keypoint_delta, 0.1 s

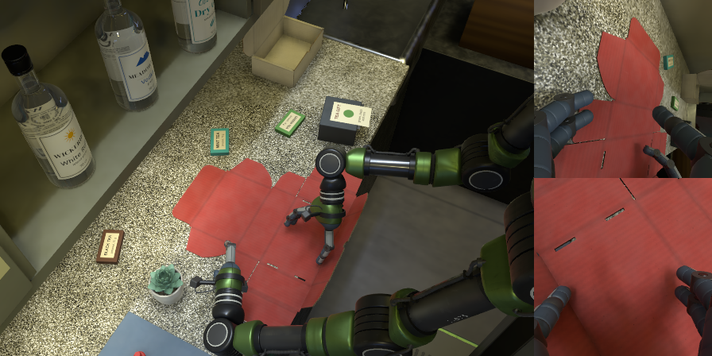R 99 1254 692, -42 88 -20, -55 -8 83, 112, tips 0 -65 145, 12 64 147, -12 64 147. L -104 1199 605, -14 59 80, 21 -77 60, 63, tips 0 40 146, 12 -39 147, -12 -39 147. Base. Camera 1287, 0 82 58, 100 0 0

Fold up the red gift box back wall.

R500502501503501496498500504t500500500i500500500m500500500 L501503500500497503498504498t500500500i500500500m500500500 B500500500
